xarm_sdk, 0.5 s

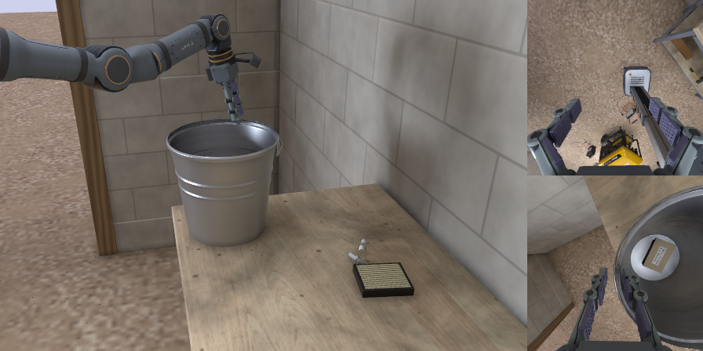R 719 -334 281, 20 -14 -97, -93 -35 -14, 26. L 402 337 530, 0 0 -100, 0 -100 0, 106. Camera -332 -1066 682, 77 48 -42, 52 -85 0
right.set_servo_cartesian([718.5, -333.9, 280.8, -172.0, -11.4, -70.7])
right.set_gripper_position(209)
left.set_servo_cartesian([402.4, 337.3, 529.6, -180.0, 0.1, 0.0])
left.set_gripper_position(850)

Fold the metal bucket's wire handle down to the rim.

right.set_servo_cartesian([725.2, -327.7, 366.6, -169.6, -9.8, -70.2])
right.set_gripper_position(496)
left.set_servo_cartesian([402.4, 337.3, 529.6, -180.0, 0.0, 0.0])
